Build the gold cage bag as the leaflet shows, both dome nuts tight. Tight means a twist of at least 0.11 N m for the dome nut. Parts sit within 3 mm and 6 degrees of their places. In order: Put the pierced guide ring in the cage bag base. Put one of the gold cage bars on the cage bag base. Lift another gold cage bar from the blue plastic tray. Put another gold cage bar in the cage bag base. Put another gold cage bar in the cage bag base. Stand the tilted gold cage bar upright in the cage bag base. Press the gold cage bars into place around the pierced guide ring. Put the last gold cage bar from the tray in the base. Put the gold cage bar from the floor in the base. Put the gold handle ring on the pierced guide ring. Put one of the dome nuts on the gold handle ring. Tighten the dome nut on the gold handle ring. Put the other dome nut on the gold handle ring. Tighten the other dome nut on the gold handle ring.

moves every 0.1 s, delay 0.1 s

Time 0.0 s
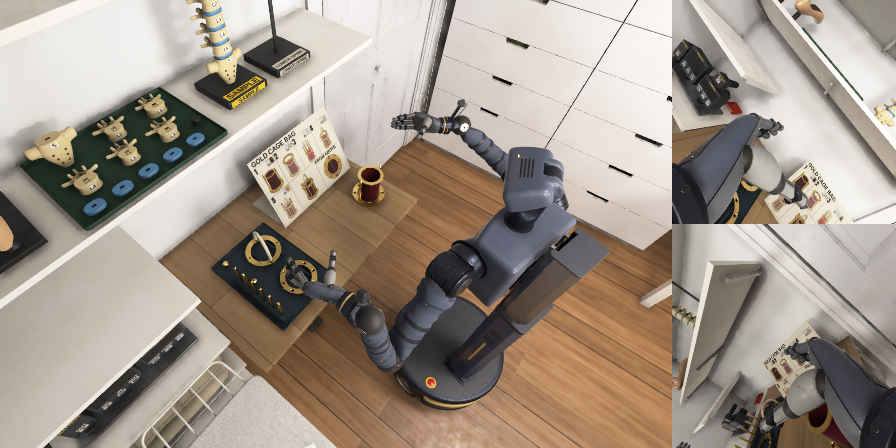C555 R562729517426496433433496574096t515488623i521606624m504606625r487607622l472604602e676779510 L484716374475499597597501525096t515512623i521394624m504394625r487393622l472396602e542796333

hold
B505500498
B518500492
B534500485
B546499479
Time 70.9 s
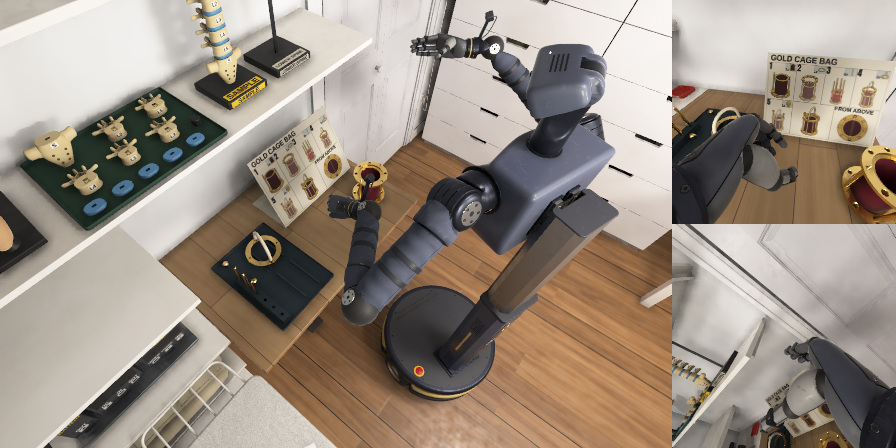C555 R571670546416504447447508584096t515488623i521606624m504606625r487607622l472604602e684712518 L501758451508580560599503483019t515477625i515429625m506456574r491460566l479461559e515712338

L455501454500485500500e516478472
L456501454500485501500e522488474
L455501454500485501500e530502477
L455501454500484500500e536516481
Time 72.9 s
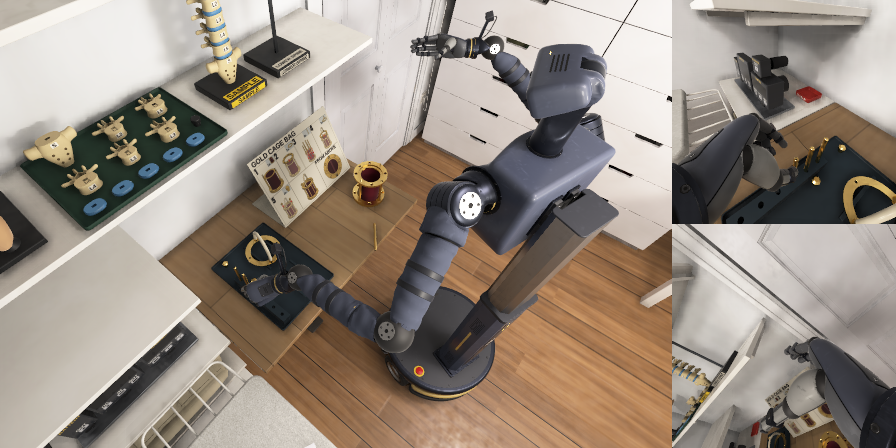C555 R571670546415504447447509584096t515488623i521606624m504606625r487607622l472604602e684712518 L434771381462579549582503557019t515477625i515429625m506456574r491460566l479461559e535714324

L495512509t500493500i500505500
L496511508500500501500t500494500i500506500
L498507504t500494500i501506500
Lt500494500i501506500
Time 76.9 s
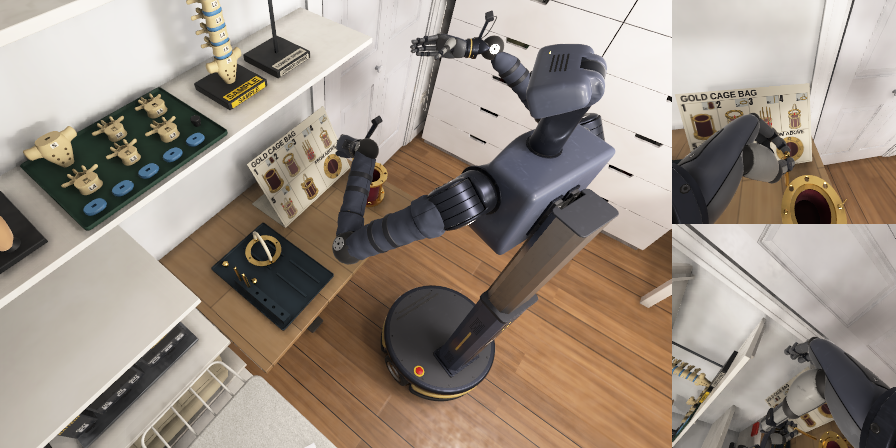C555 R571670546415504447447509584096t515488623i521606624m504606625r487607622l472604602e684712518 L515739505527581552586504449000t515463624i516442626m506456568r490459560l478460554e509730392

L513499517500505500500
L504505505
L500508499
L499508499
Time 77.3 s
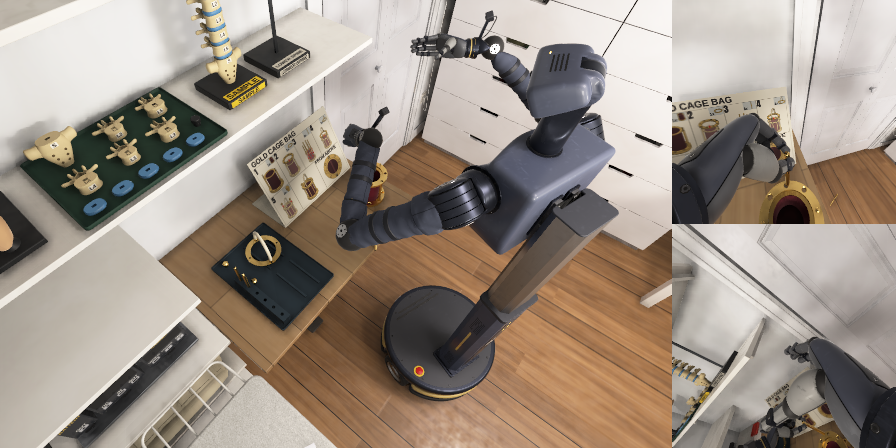C555 R571670546415504447447509584096t515488623i521606624m504606625r487607622l472604602e684712518 L521739514531581549581504442000t516463624i516442626m506456568r490459560l478460554e511730401

L500505500
hold
hold
hold
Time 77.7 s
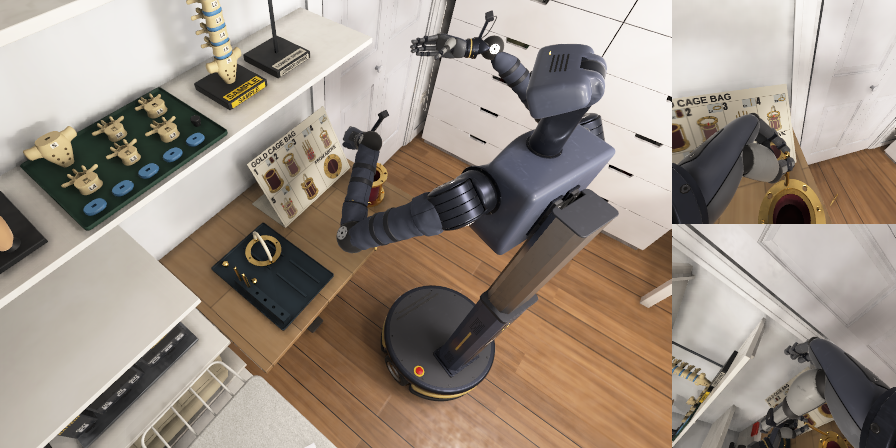C555 R571670546415504447447509584096t515488623i521606624m504606625r487607622l472604602e684712518 L521741514531581549581504442000t516463624i516442626m506456568r490459560l478460554e512731400

L499501498502500501500
L499502496504500503500
hold
hold
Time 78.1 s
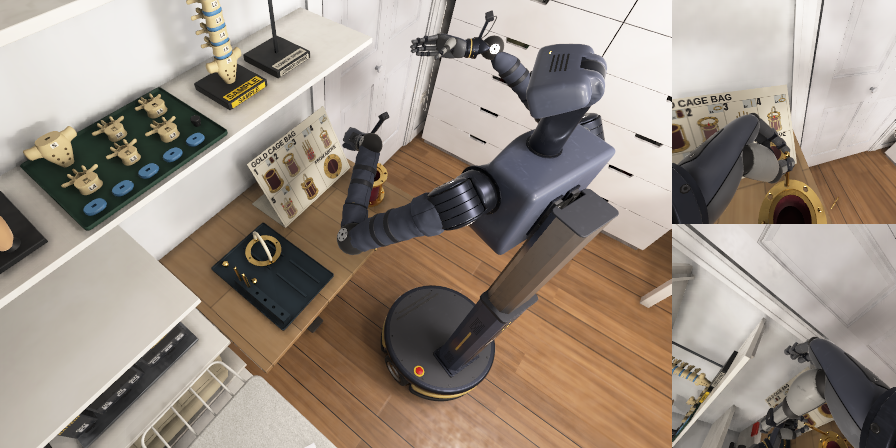C555 R571670546415504447447509584096t515488623i521606624m504606625r487607622l472604602e684712518 L521742513529581552581507442000t516463624i516442626m506456568r490459560l478460554e512732398

hold
hold
L500503501t500496499
L501507500r500500501
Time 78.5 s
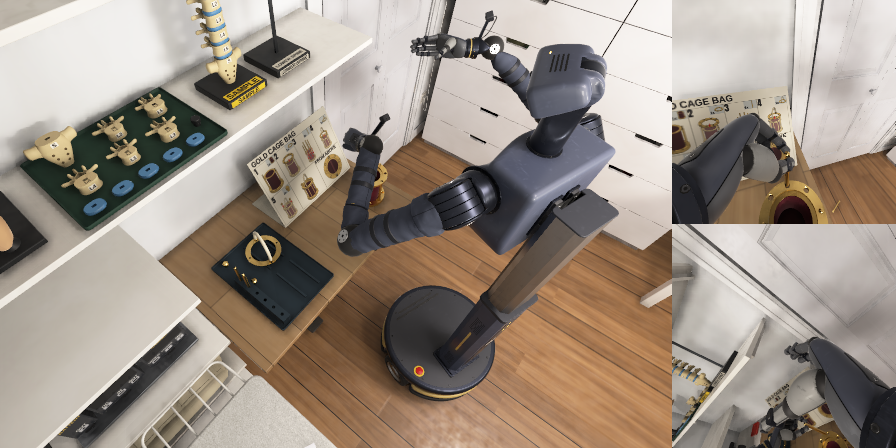C555 R571670546415504447447509584096t515488623i521606624m504606625r487607622l472604602e684712518 L521742513529580552581508442000t516463624i516442626m506456568r490459560l478460554e512732398

L501509500501500501500i501504498m500500501l501500501
L501510500e500501497
L500515500500500500500t500496499i500503499r500500501
L499522500
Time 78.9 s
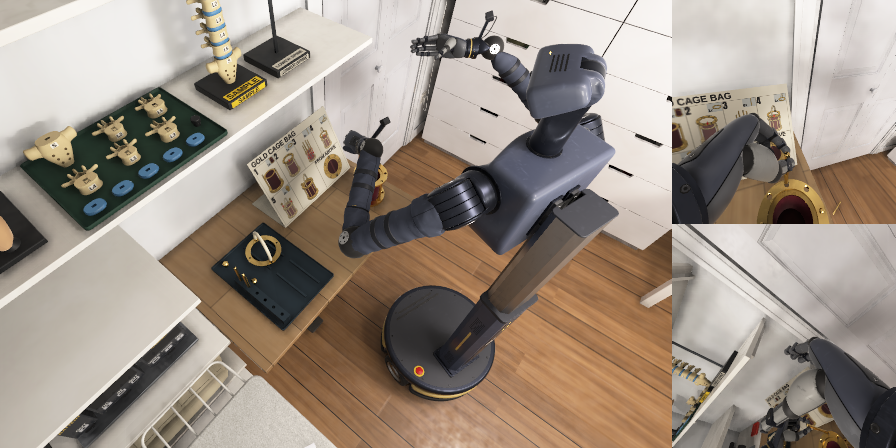C555 R571670546415504447447509584096t515488623i521606624m504606625r487607622l472604602e684712518 L521745513528580553581509442000t515463624i517442625m506456568r490459561l479460555e513733397

L500532499m500501501
L501538499r500500501l500501501
L501533500
L500524500
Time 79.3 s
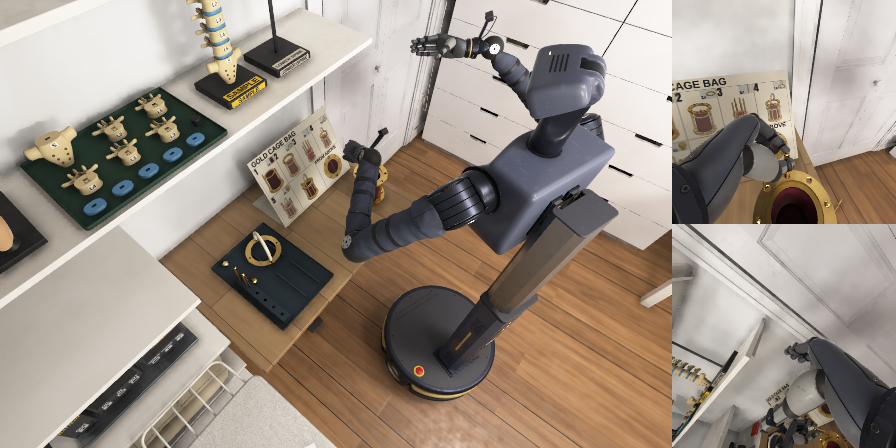C555 R571670546415504447447509584096t515488623i521606624m504606625r487607622l472604602e684712518 L521758513529580552581509442000t515463624i516441626m506456569r490459561l479460555e516736394

L500517500
L500513500
L500507499
hold
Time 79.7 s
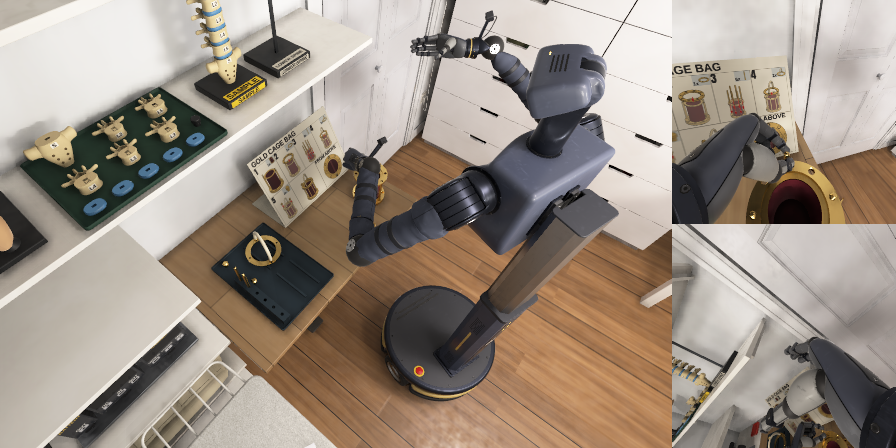C555 R571670546415504447447509584096t515488623i521606624m504606625r487607622l472604602e684712518 L521766513529580552581509442000t515463624i516441626m506457570r490459562l479461556e519739393

L500500500
hold
Lt500497499i500503499
Lt500499500i500501500
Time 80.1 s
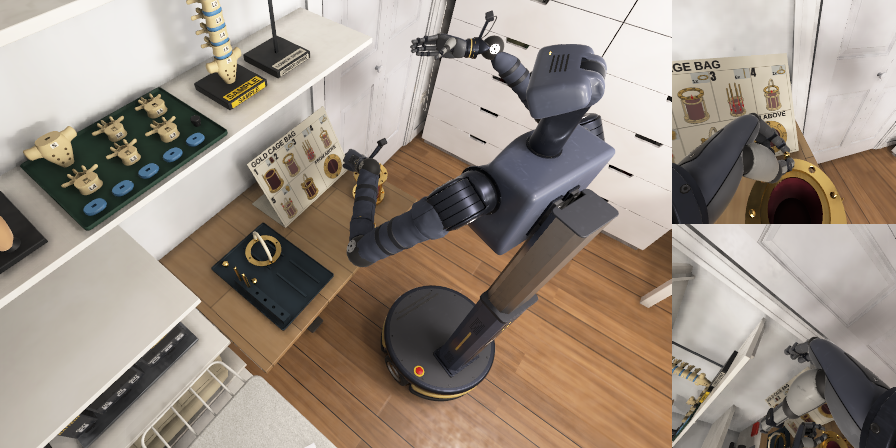C555 R571670546415504447447509584096t515488623i521606624m504606625r487607622l472604602e684712518 L521767513528580553581509442000t515463624i516441626m506457570r490459562l479461556e520739393

Lt500501500i500499500
Lt500502500i500498500
Lt500503500i500497500
Lt500505500i499495500
Lt500512500i499489500m500500502r500500502l500500502
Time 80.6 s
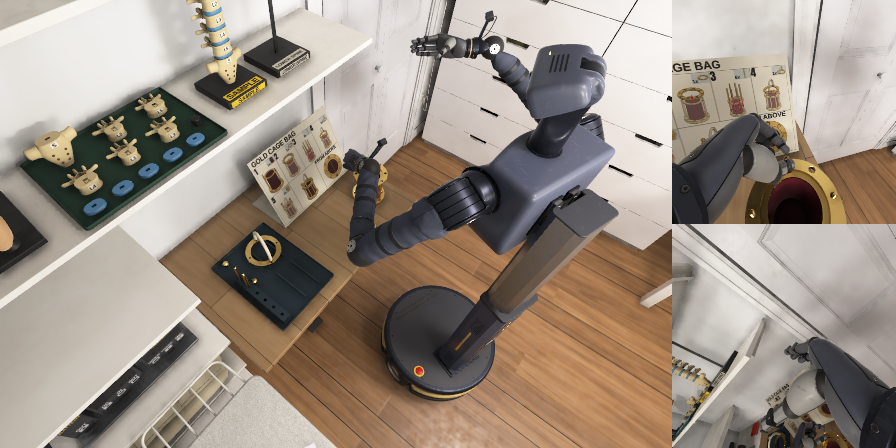C555 R571670546415504447447509584096t515488623i521606624m504606625r487607622l472604602e684712518 L521767513528580553581509442002t514465624i516440626m506457570r490459562l479461556e520739393

Li499492500
Lm500500502r500500502
Lm500500502r500500502l500500502
Lm500500502
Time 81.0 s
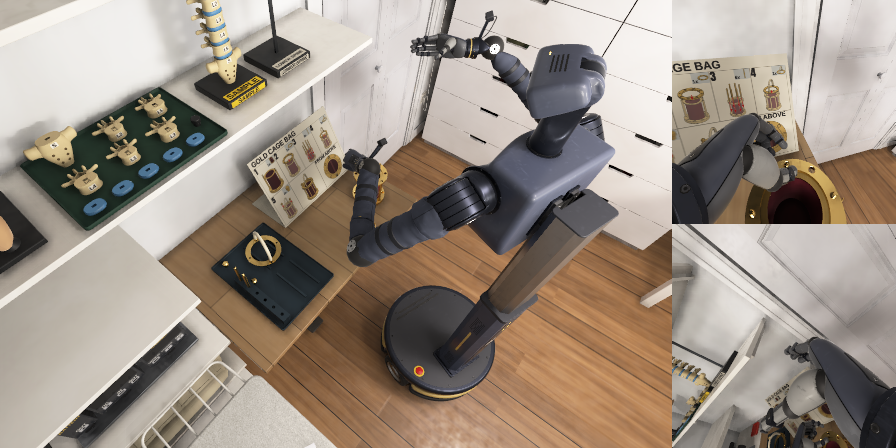C555 R571670546415504447447509584096t515488623i521606624m504606625r487607622l472604602e684712518 L521767513528580553581509442018t514476624i515430626m506457572r490459564l478461558e520739393

Lm500500502r500501501l501500501
L499498499r500501501
L495492494500498500500
L489485486500496500500t501500500
L478485471500492499500e489492474
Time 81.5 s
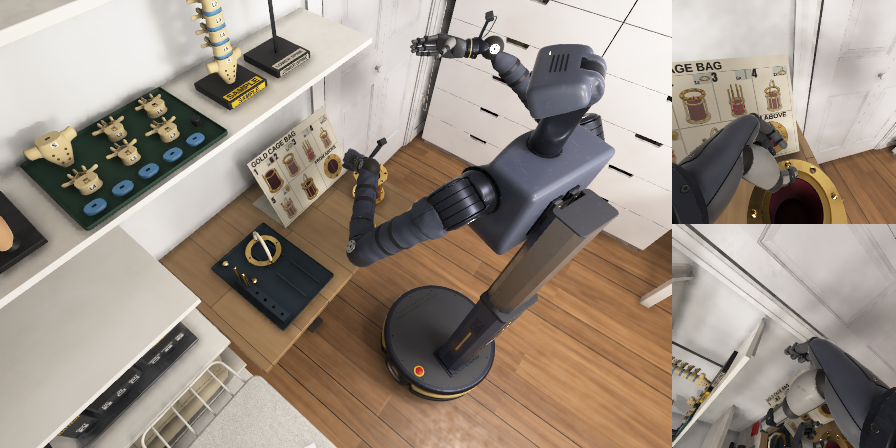C555 R571670546415504447447509584096t515488623i521606624m504606625r487607622l472604602e684712518 L520765512528580553582509443019t514477624i515430626m506457574r490460566l479461559e519739392

L468490457500489499500e488490460
L462492450501487499500e490488454
L461493449501486500500e492486453
L461494450500486500500e493482454
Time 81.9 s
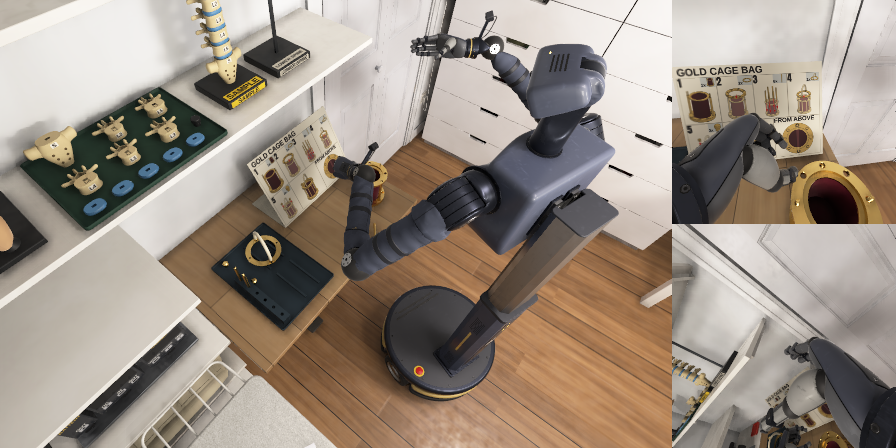C555 R571670546416504447447509584096t515488623i521606624m504606625r487607622l472604602e684712518 L508760496520580557589508456019t515477624i515430626m506457574r490460566l479461559e515735377

L461496450500487499500e494479455
L461497450500486499500e496477456
L461499449500485499500e499476458
L461500449500485499500e501475461
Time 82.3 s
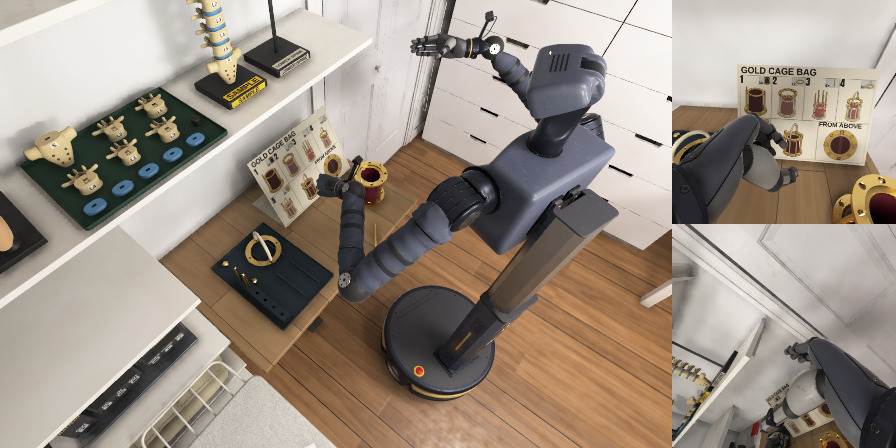C555 R571670546416504447447509584096t515488623i521606624m504606625r487607622l472604602e684712518 L492758474509579560597508475019t515477624i515430626m506457574r490460566l479461559e513726358

L461501449500485499500e502474463
L461500449500485500500e504475466
L461500449500485500500e507477469
L461501450500485500500e509481473
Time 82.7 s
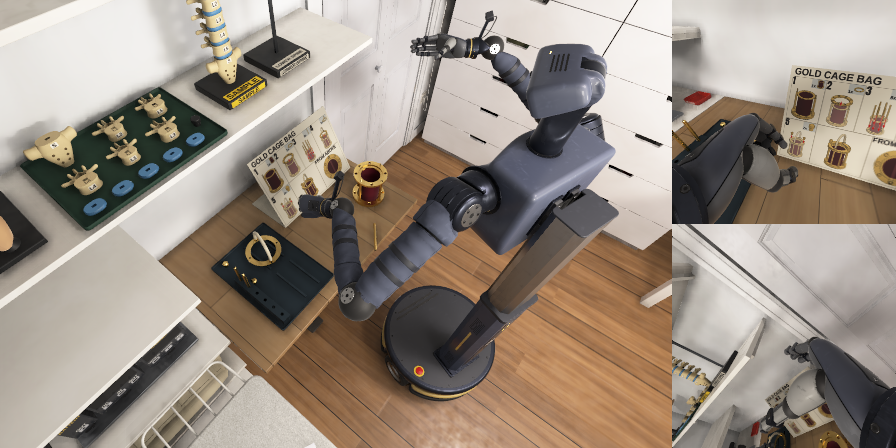C555 R571670546416504447447508584096t515488623i521606624m504606625r487607622l472604602e684712518 L475758452497579562600507497019t515477624i515430626m506457574r490460566l479461559e514715342

L460501449500485499500
L460502449501485499500
L460504449501484500500e517498483
L461508450500485500500
